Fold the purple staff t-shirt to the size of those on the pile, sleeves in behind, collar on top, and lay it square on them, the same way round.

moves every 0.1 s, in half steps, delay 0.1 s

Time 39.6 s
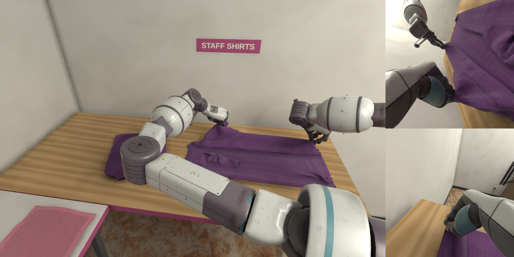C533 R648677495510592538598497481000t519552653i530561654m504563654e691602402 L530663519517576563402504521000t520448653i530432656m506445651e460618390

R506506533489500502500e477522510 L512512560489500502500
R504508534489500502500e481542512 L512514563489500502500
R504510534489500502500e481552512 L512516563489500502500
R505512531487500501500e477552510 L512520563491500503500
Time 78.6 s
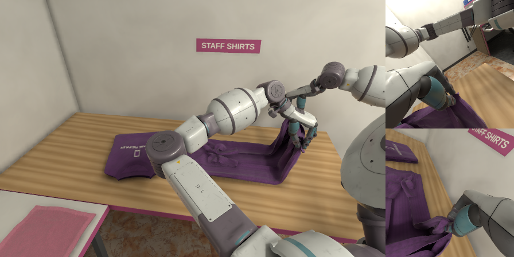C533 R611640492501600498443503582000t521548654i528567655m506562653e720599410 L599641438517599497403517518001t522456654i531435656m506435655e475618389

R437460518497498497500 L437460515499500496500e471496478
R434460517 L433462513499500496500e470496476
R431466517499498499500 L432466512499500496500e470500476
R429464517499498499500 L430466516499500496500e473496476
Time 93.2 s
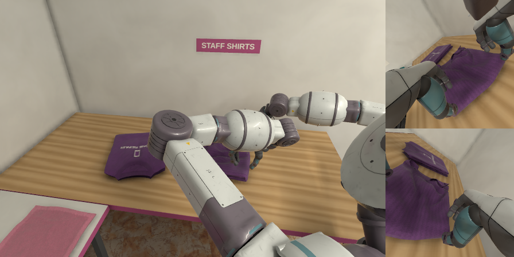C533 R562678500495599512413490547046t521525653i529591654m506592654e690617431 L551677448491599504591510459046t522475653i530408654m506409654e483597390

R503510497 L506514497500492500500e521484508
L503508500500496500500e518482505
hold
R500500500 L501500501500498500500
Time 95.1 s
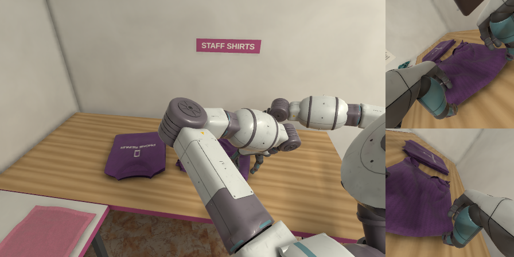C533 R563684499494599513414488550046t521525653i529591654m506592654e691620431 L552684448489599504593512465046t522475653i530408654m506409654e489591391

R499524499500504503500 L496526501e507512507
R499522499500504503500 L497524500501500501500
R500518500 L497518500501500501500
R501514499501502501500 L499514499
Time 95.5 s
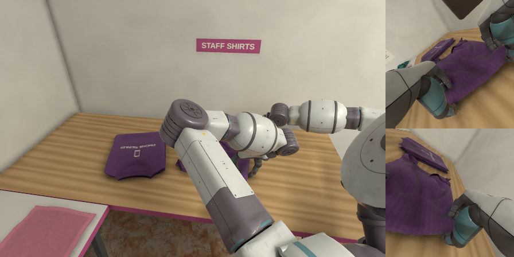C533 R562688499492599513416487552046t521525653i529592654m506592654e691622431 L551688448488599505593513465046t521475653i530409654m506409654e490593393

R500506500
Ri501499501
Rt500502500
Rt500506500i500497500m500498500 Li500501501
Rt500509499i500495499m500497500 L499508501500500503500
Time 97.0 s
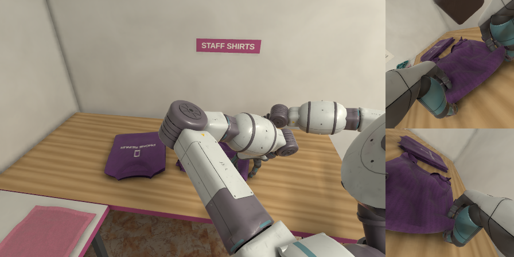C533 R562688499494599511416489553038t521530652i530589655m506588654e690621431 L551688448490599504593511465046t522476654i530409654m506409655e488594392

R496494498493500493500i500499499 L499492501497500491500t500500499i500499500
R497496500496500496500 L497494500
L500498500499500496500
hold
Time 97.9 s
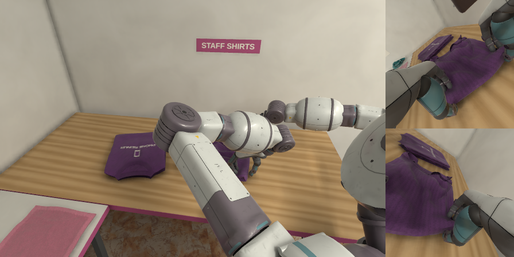C533 R562687499498600507416494554039t521529653i530589654m506588654e687620432 L551687448495600502594505465046t522476653i530409654m506409655e485594390

R496500498t500499500i500501501m500501501 L497500500500500503500t500504500i500496500m500496500
R493498496501500504500t500493500i500506501m500506501 L494500500501500504500t500507500i500492500m500492500
R490498495503500506500t500487500i500511500m500512500 L493498498503500506500t500510500i500490500m500490500
R492498494503500506500t500486500i500512500m500512500 L493498498503500506500
R492500494503500506500t500491500 L493498498501500507500m500496500
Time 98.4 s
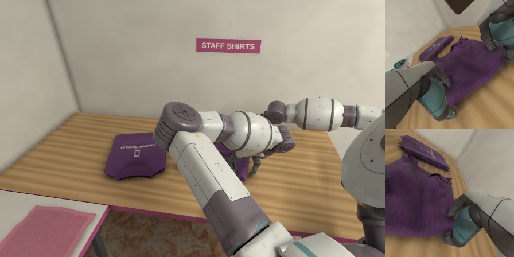C533 R560686498495600508416491553056t521520653i530597655m506597655e688621432 L550686448492600503593508465063t521484653i530400654m506400655e485593390

R492500494503500506500 L493500498501500507500
R490500495503500506500 L494500500503500506500
R490500495501500504500 L494500500503500506500
R494502497
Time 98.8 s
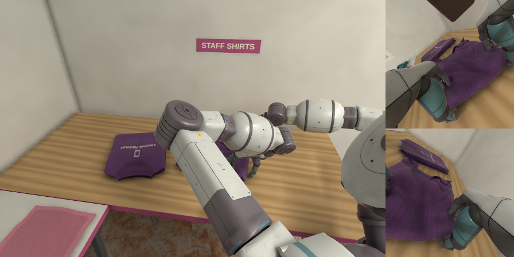C533 R559686497492599510416488553067t521514653i530602655m506602655e689622432 L548686448489599504593512465068t521486653i530399654m506398655e486593390

R497504500 L499504499499500499500
R499506501499500499500 L500508500
R500508500497500497500 L499508501499500496500
R500508500497500497500 L499508501
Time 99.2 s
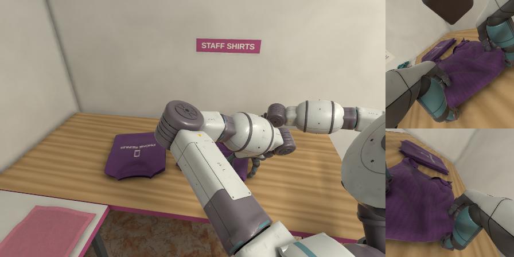C533 R558687497491599510416488553067t521514653i530602655m506602655e688622432 L548687448488599504593512465068t521486653i530399654m506398654e486593390

R500506500 L500506500500500497500
R499504499499500499500e496490501 L500504500499500499500
R500502500m500501500e496492501 L500502500e501494499
hold
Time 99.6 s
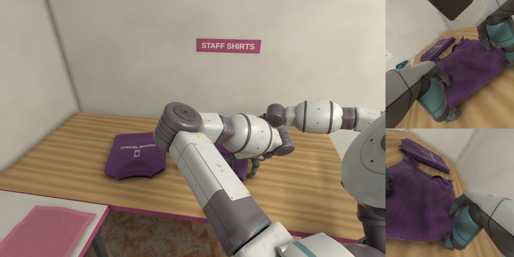C533 R558688497493599508416489554068t521514653i530602655m506602655e687621432 L548688448490599503593511465068t521486653i530398654m506398654e485594390

Li500499500
hold
hold
Ri500500499m500500499 Li500499501
L499502501
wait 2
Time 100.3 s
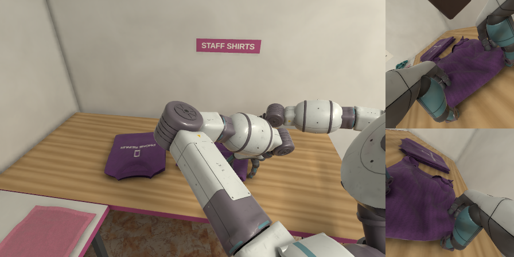C533 R558688497493599508416489553068t521514653i530602654m506602654e687621432 L548688448490599503593511465068t521486653i530398655m506398654e486593390

Rm500500501 L500502500
hold
Ri499499501 Li500500499
Rt500501500i499498501m500499500 Lt500498500m500501500
Rt500504500i500495501m500496500 L500502500t500495500i500503500m500505500
R504500502t500508500i501492500m500492500 L503504500t500492500i500507500m500508500
R507500502t500510500i501490500m500490500 L506504500t500490500i500510500m500510500
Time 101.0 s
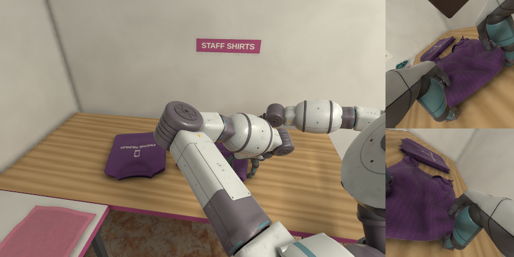C533 R558688497493599508416489553060t521517653i530598655m506598655e687621432 L548688448490599503593511465060t522482653i530401655m506402655e486593390

R507500502t500511500i500489500m500489500 L508502500t500489500i500511500m500511500
R506500500t500508500i500494500m500495500 L508502500t500498500i500502500m500501500
R507500502t500503500i500496500m500496500 L507502499t501485497i500510498m500505498
R507500502i500496499 L507502499t502473493i500519496m500510497
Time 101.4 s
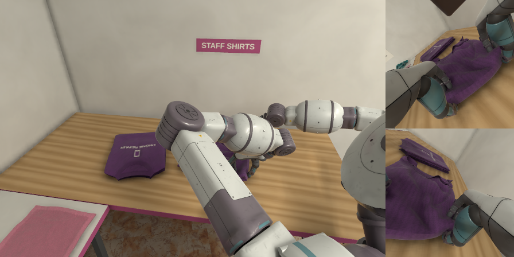C533 R559688497493599508416489553042t521527654i530589655m506589655e688621432 L549688448490599503593511465046t522475653i530408655m506408654e487594391

R507502502t501513497i500488497m500494498 L507502499t503469491i500522495m500513497
R507502502t502523494i499483496m500491497 L508502500t502479494i500516496m500511498
R507500502t501518496i499488498m500493498 L507500499t500493499i500508498m500507500
R507498502t500505499i500496500m500497500 L507500499t499500502i499504500m500503501
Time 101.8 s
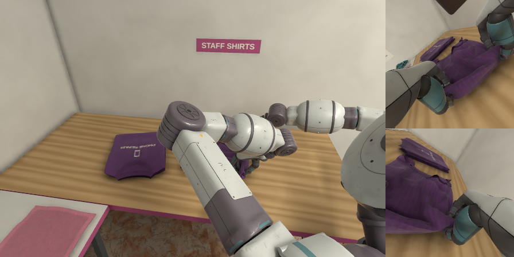C533 R561688497493599508416489553013t523544650i529575652m506581652e689621432 L550688448490599503593511465008t524450648i530424652m506421652e488594392

R506500500t499496502i500500501m500499501 L506502500t499504502i499502501
R504500502t499495502i500501501 L506502500t499506503i500501501m500501501
Rt499496502m500499501 Lt499506502m500502501
Rt499497501m500499501 Lt499504502i500500501
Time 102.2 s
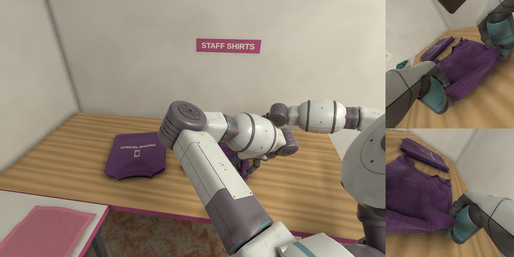C533 R562687497493599508416489553019t522539652i529577654m506580654e690621431 L551688448490599503593511465014t523457651i530424653m506421654e488594392

Lt499503501
R500502500m500499500 Lt499502501
Rt500499500
hold
Rt500499500 Lt500501500
R500500500t500505499i500496499m500497499 Lt500494499i500504499m500504500
Rt502516496i500489497m500494498 L500500500t501483495i500511497m500507498
R500498500t503527491i500483494m500491497 Lt503473490i500518494m500511496
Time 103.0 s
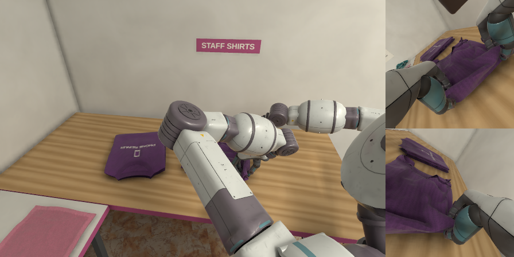C533 R562687497493599508416489553017t522539652i529575653m506578654e690621431 L551688448490599503593511465013t522458652i529425654m506423654e488594392

Rt503527490i500482494m500491497 L501498501t503472489i500519493m501511496
R500498500m500493498 L501498501
Rt502523491i499482493m500493498 L500498500t503474489m501509497
Rt502524490i499481492m501492497 Lt503474489i499518493m500510496
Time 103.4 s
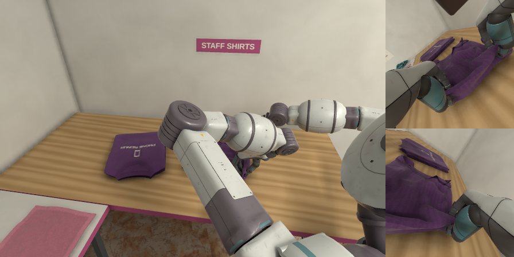C533 R561687497493599508416489554005t523546651i530572653m506572652e690621431 L551687448490599503593511465004t522452651i530429653m507427653e488594392

R500500500t502525490i499480492 L500500500t503473489m500511496
Rm501492497
R501498501t502526489i499479492 L500500500t503472488i499519492m500511496
L500500500
Rt503527489i500478492m500492497 Lt503472488i498520492
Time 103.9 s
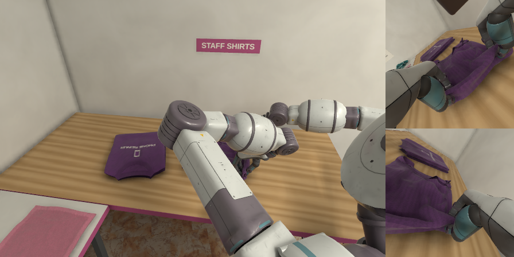C533 R562687497493599508416489553004t522546651i529572654m507570653e690621431 L551687448490599503593511465003t523452652i531429654m506428654e488594392

L500500500m501511495
Ri500478491m500492497
Rt502529488i499477490m500491496 Lt503471487m501511495
hold
Rt503529488
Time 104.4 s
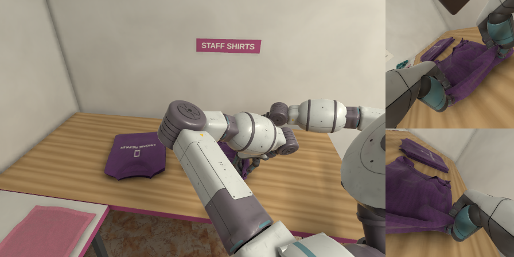C533 R562687497493599508416489553004t522546652i528571654m506569653e690621431 L551687448490599503593511465003t522453652i528430654m506429654e488593392

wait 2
R499498501 L500498500
R497492500 L499492501
R496482501 L496484501
R494474503500502500500 L492474500500502500500
R490464504 L489464500e488474484
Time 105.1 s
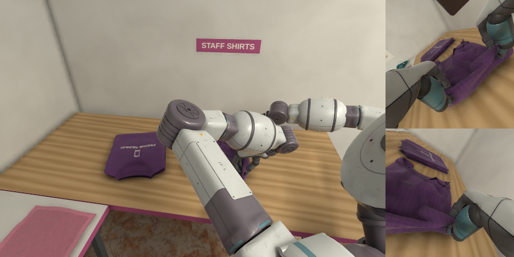C533 R561684497493599508416489554003t522546652i528571654m506569653e690620431 L551684448490599503593511464003t522453652i528430654m506429654e487592391

R487456504501502499500 L487456501500502500500e488468481
R487452504501502499500 L487452501500502500500e487468480
R490454504499504499500 L486454502499504499500e484476480
R490454504499504499500 L484454504e480478478
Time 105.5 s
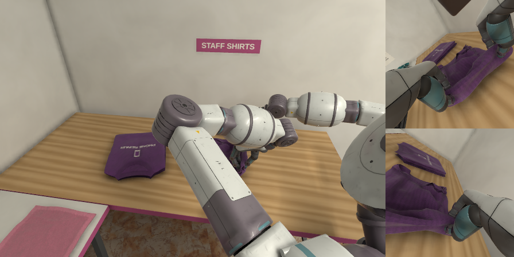C533 R559675498493599508417490555003t522546652i528571654m506569653e688616432 L548675448490599503592510463003t522453652i528430654m506429654e484586387

R489456502499504499500 L484456504500504497500e481476477
R489460502 L486460502
R491464503499502499500 L486464502500502500500
R494474503 L490474501500502500500
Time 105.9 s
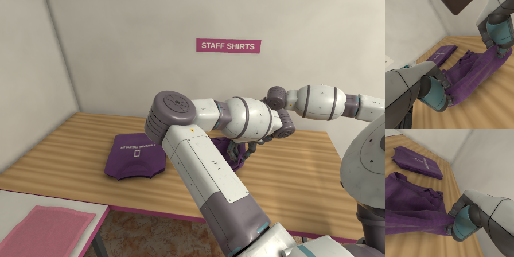C533 R556666499494600508418491557003t522546652i528571654m506569653e685612432 L545666449492600503592509461003t522453652i528430654m506429654e481582383

R496484501501502499500 L493482501500502500500
R499492501 L496492501
hold
hold
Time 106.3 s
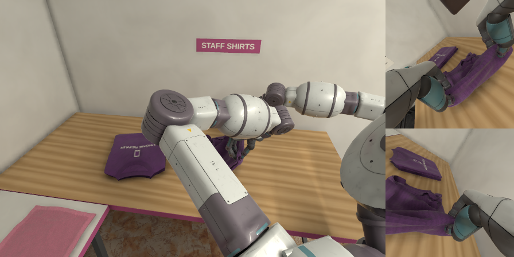C533 R556664499495600508419491558003t522546652i528571654m506569653e684611433 L544664449492600503591509460003t522453652i528430654m506429654e479581381

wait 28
R497496500 L500496500
R496492501 L497492500
R493484501e494486500 L493484501
R493478501497502500500 L490478501499502499500
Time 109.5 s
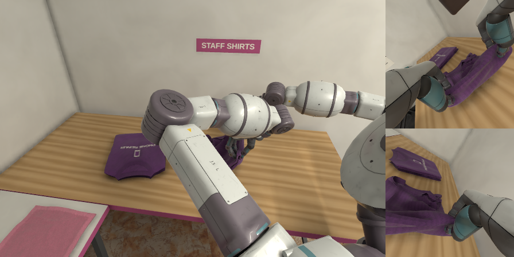C533 R556663499495600508419491558003t522546652i528571654m506569653e684610433 L544663449492600503591509460003t522453652i528430654m506429654e479580381

R487468501 L489468502
R486462502 L486460502e488480481
R481452504500502500500 L483452502500502500500e490472477
R481446504 L479444503e484470471
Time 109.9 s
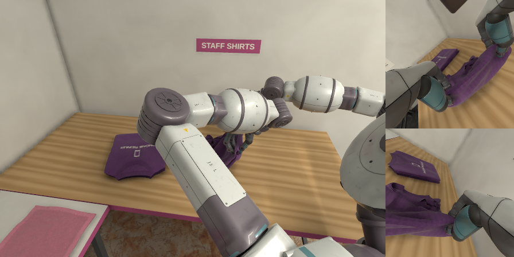C533 R553655500495600507420492559003t522546652i528571654m506569653e680606433 L541655450492600503591508459003t522453652i528430654m506429654e477577377

R479438501499502499500 L476438503499502499500e483474470
R479434503499504499500 L473434503500502497500e480476467
R479430503497506500500 L472434505500504500500e480476467
R482432501499506501500 L470432503500506500500e481474465
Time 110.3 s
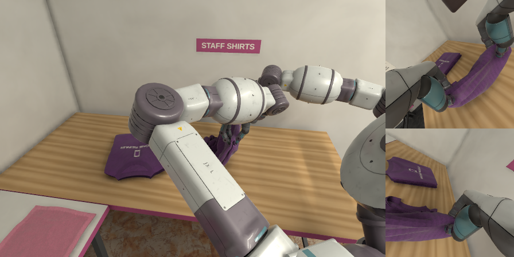C533 R548642500496600506421493561003t522546652i528571654m506569653e675600433 L535642450494600503590507457003t522453652i528430654m506429654e473571371

R483432499500506500500 L472432505500508500500
R484432501501508501500 L473434503501508501500
R483432499501510501500 L473436503501510501500
R486434499503510500500 L472438505501510501500e484482468
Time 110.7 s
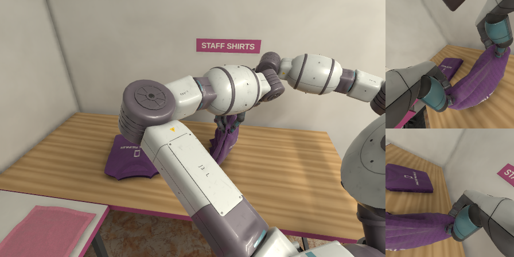C533 R545628500495600506425492565003t522546652i528571654m506569653e671593433 L530628451493600503587508452003t522453652i528430654m506429654e469567364

R487436498501510499500 L472438505501510501500e487480468
R489436497501510501500 L473440503501508501500e488480470
R493440496501510501500 L473440503501510501500e486484470
R495444494501512501500 L474444502501512501500
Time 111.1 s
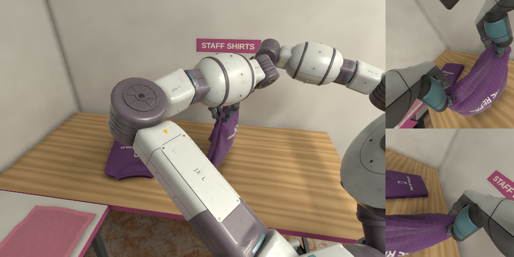C533 R543615500495600507429491570003t522546652i528571654m506569653e667586431 L524616452493600505584509446003t522453652i528430654m506429654e466564358

R496448490503514500500 L475448499501514501500e477506475
R496448487503516500500 L475448499501516501500e471520481
R496448484504518502500 L476450498503518503500e471520481
R499448484503518503500 L475450496504518502500e471520481
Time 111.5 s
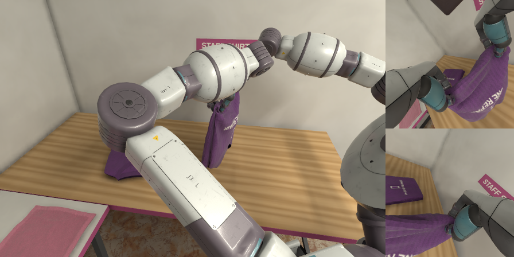C533 R542605497495599510438489577003t521546652i528571654m506569653e665579429 L519605452492599506577510437003t522453652i528430654m506429654e461566353

R501452480501518501500 L476452495503518503500e471522481
R502452479503518500500e495474488 L476452495503518503500e475518479
R501456475504518502500e493488496 L476456495503518503500e477510475
R504458475504516502500e494500503 L475458493504516502500e477516478
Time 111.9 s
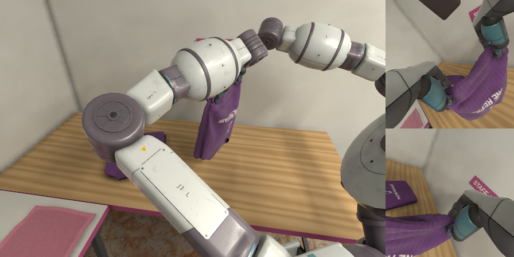C533 R542595493495599512448487585003t521546652i528571654m506569653e664574427 L514596451491599509568513428003t522453652i528430654m506429654e455569349

R504464475503516500500e493506504 L479460492503516500500e476526486
R504468477501514501500e492498500 L480466494501514501500e481522491
R504474480501512501500e494494497 L485474495501512501500e485510487
R506476483503510500500e496494498 L487478495501512501500
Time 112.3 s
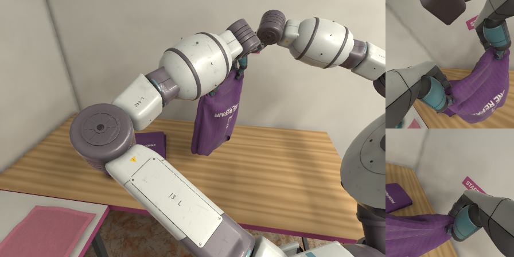C533 R543588488495599514457485589003t521546652i528571654m506569653e663574427 L510589450491599512561515422003t522453652i528430654m506429654e451573346

R506482483501508499500e494504503 L492480494501510501500
R505486487500506500500e496508504 L493484496501506501500
R503494492500504500500 L494492497500504500500
R502494496500504500500 L494496500e494514503
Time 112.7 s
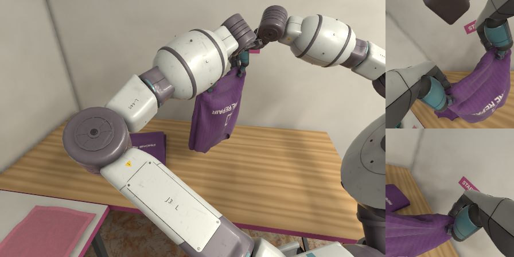C533 R544586486495599515461484591003t521546652i528571654m506569653e663575427 L508586449491599513556516419003t522453652i528430654m506429654e450573344

L497498500500502500500e496514507
hold
hold
hold
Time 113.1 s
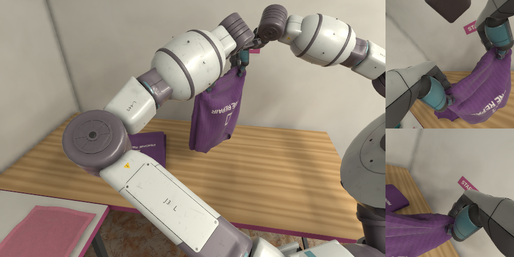C533 R544585485496599515462484591003t521546652i528571654m506569653e662574427 L508585449491599513556515418003t522453652i528430654m506429654e449575345

hold
hold
R500500500
L500498500
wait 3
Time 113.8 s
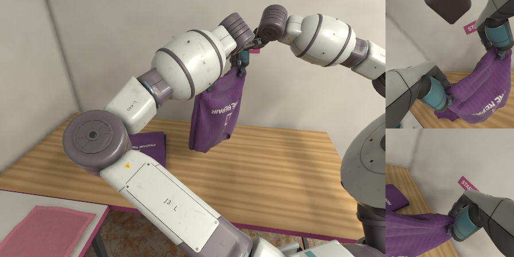C533 R544585485496599515462484591003t521546652i528571654m506569653e662574427 L508585449491599513556515418003t522453652i528430654m506429654e449575345

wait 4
B501501500
B502504499
B503508498
B505512497
B507516497
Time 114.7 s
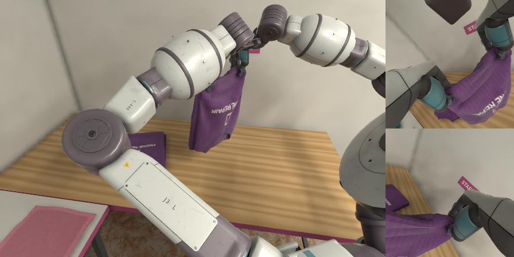C533 R543585486496599515463484591003t521546652i528571654m506569653e660574427 L507585450491599513555516418003t522453652i528430654m506429654e447575346

B509520496
B510523495
B512526493
B513529493
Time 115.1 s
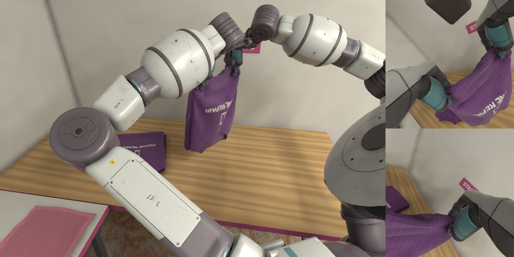C533 R536585488496599515464484592003t521546652i528571654m506569653e652574428 L499585452491599513554516418003t522453652i528430654m506429654e438575349

B514532492
B515534492
B516536492
B517538492
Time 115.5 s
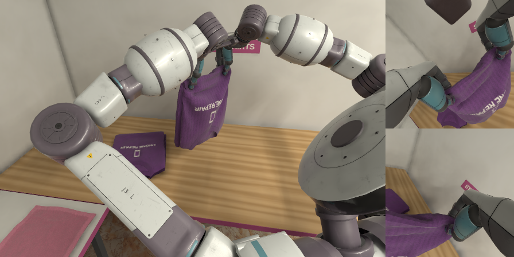C533 R526585491496599515466484593003t521546652i528571654m506569653e641574428 L489585456492599513552516416003t522453652i528430654m506429654e424575355

B518540491
B518541490
B518541490
B518541490
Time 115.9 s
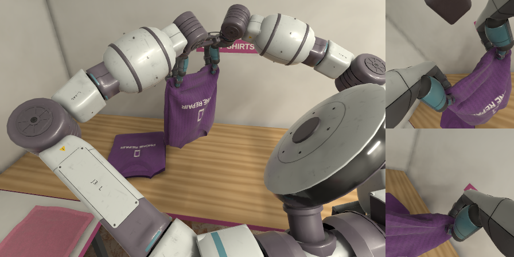C533 R514585495497599515468484594003t521546652i528571654m506569653e627574430 L476585461492599513550515415003t522453652i528430654m506429654e409575362

L501498499 B518541490
B518541491
B518540491
B517538491
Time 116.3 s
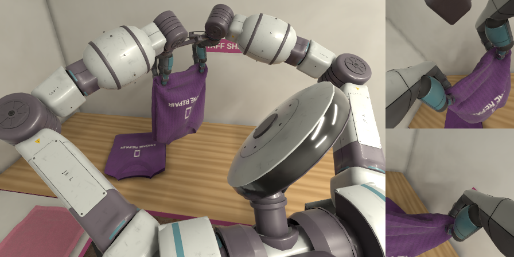C533 R502585500497599515471484594003t521546652i528571654m506569653e613574431 L463585467492599513548515414003t522453652i528430654m506429654e393575370

B517536491
B516535492
B514533492
B513530493
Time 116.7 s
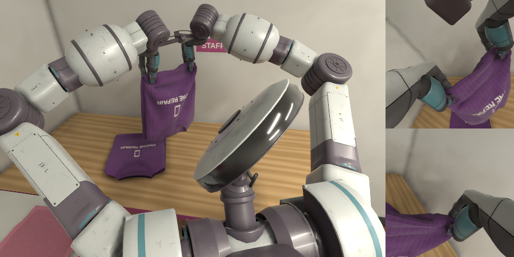C533 R491585505497599515473484595003t521546652i528571654m506569653e601574433 L451585473493599514546515412003t522453652i528430654m506429654e379575377

B512527494
B511523495
B509520495
B507517496
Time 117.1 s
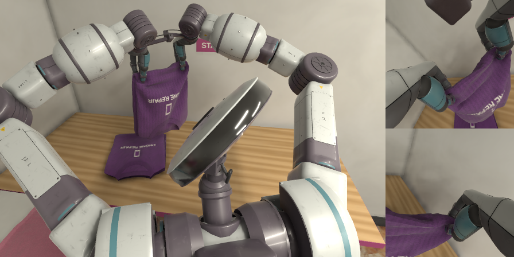C533 R483585508498599515475484595003t521546652i528571654m506569653e592574435 L442585477493599514544515412003t522453652i528430654m506429654e370575382

B505513497
B504509498
B502505499
hold
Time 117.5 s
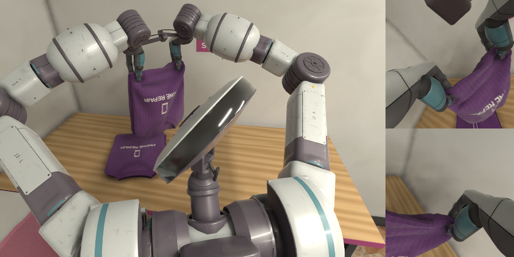C533 R479585509498599516475484596003t521546652i528571654m506569653e589574435 L439585479493599514544515411003t522453652i528430654m506429654e366575384

hold
hold
hold
hold
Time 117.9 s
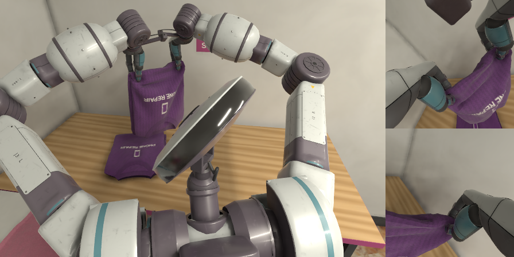C533 R480585509498599516476484596003t521546652i528571654m506569653e589574435 L439585478493599514544516411003t522453652i528430654m506429654e366575384

hold
hold
hold
hold
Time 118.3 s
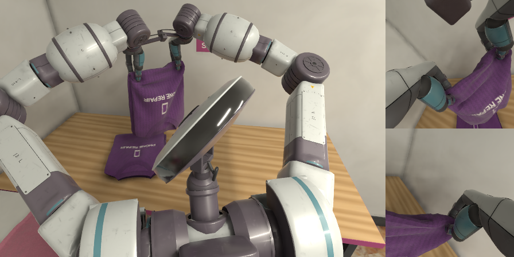C533 R480585510498599515475484596003t521546652i528571654m506569653e589574435 L439585479493599514544515411003t522453652i528430654m506429654e366575384

hold
hold
hold
hold
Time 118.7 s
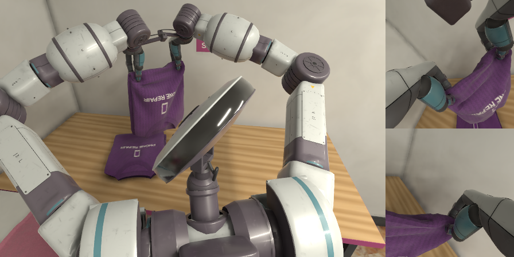C533 R480585509498599515475484596003t521546652i528571654m506569653e589574435 L439585479493599514544515411003t522453652i528430654m506429654e366575384

hold
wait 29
R500500497 L499500499
R497500494 L496500496
R495498488500502500500 L493498493500502500500
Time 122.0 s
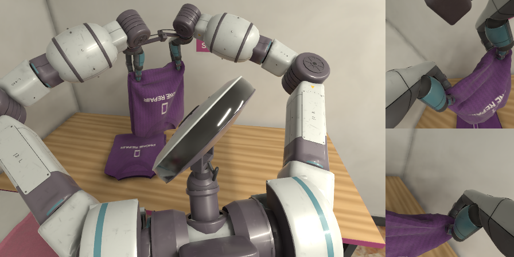C533 R480585509498599515476484596003t521546652i528571654m506569653e589574435 L439585478493599514544515411003t522453652i528430654m506429654e366575383

R492498483500504500500 L489498488500504500500
R491498476500506500500 L484498485500506500500
R488498470500506500500 L479498481500506500500
R486498464501506499500 L475498476500506500500
